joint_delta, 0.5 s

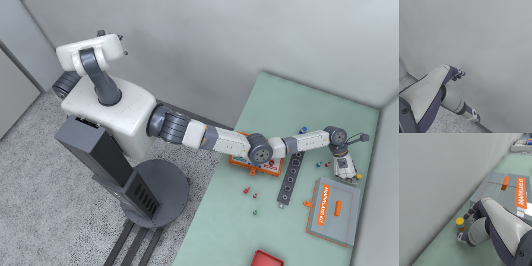R joints 31 57 20 34 -21 -76 131, 296 -935 36, 16 -62 -77, -97 -26 1, 21, tips 15 21 124, 15 71 126, 6 44 74, -10 40 66, -21 39 60. L joints -1 22 19 139 27 -83 67, 483 305 135, 53 -52 -67, -70 -71 0, 96, tips 15 12 123, 21 -106 124, 4 -106 125, -13 -107 122, -28 -104 102. Torso joints 680. Base. Camera -302 -505 1171, 41 21 -89, 41 -91 -2

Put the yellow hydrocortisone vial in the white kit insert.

R578507457403472553517489t500507500i500491500m499500500r500500500l500500499 Lt500499500i500500500m500500500r500500500l500500501 B500500500
